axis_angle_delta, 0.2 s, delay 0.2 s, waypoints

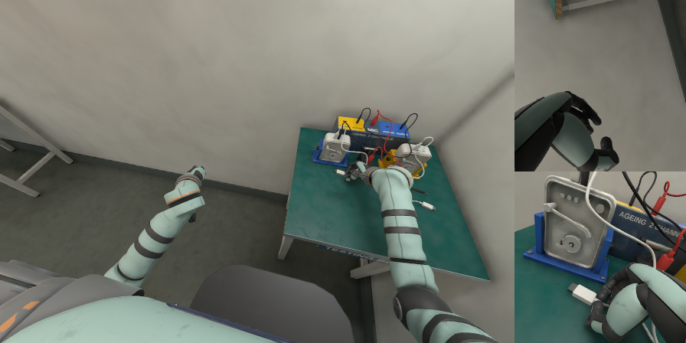R 576 -196 795, 9 43 -90, 98 -21 0, 0, tips 16 31 87, 16 46 88, 5 37 60. L 401 340 879, 27 82 -51, -91 38 14, 12, tips 14 -22 90, 14 -57 92, 5 -36 62. Base. Head 14 49. Camera 120 19 1380, 56 16 -81, 24 -97 -2

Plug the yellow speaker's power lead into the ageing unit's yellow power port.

right position: -0.1 0.0 0.0; rotation: 0.71 0.53 -0.46 0.2; thumb: 0.0 0.8 -0.2; index: 0.1 -0.8 -0.2; middle: 0.0 0.0 -0.5
left position: 0.1 0.0 0.0; rotation: -0.84 -0.44 0.31 0.3; gripper: 1.3; thumb: 0.0 0.0 0.0; index: 0.0 0.0 0.0; middle: 0.0 0.0 0.0
base: 0.0 0.0 0.0
head: -0.7 -0.2
